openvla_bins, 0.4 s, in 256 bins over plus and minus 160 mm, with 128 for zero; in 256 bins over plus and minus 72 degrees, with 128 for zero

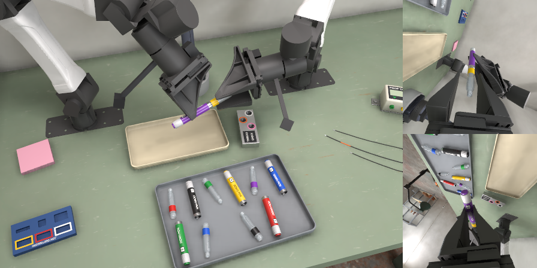R -25 -42 739, 59 66 47, -34 -33 88, 15. L 42 -69 753, -96 28 -2, -10 -40 -91, 40. Camera 714, -1 -62 -78

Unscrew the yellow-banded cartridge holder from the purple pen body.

128 128 128 128 128 128 16 128 127 127 128 128 128 76
